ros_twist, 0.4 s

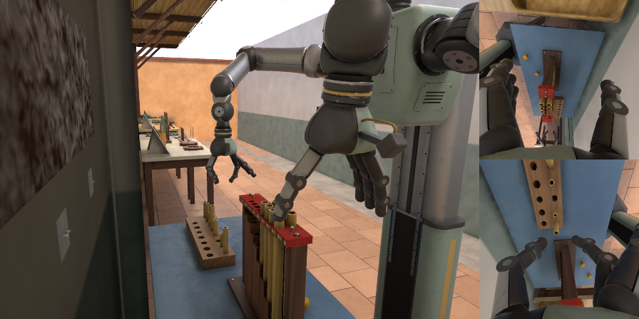R 451 -303 286, -1 1 -100, -100 0 1, 35, tips 0 -27 145, 23 103 129, 0 26 147, -23 102 129. L 475 355 416, -1 -17 -99, 100 -1 -1, 126, tips 0 76 145, 23 -74 147, 0 -74 147, -23 -74 147. Base. Camera 728 721 567, -30 -93 -20, -95 31 0

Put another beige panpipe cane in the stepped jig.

right_twist: {linear: {x: 0.018, y: -0.194, z: -0.136}, angular: {x: 0.00, y: 0.00, z: 0.00}}
right_gripper: {position: 0.035}
right_thumb: {thumb_x: 0.000, thumb_y: 0.000, thumb_z: 0.000}
right_index: {index_x: 0.000, index_y: 0.000, index_z: 0.000}
right_middle: {middle_x: 0.000, middle_y: 0.000, middle_z: 0.000}
right_ring: {ring_x: 0.000, ring_y: 0.000, ring_z: 0.000}
left_twist: {linear: {x: 0.000, y: 0.000, z: 0.000}, angular: {x: 0.00, y: 0.00, z: 0.00}}
left_gripper: {position: 0.126}
left_thumb: {thumb_x: 0.000, thumb_y: 0.000, thumb_z: 0.000}
left_index: {index_x: 0.000, index_y: 0.000, index_z: 0.000}
left_middle: {middle_x: 0.000, middle_y: 0.000, middle_z: 0.000}
left_ring: {ring_x: 0.000, ring_y: 0.000, ring_z: 0.000}
cmd_vel: {linear: {x: 0.000, y: 0.000}, angular: {z: 0.000}}
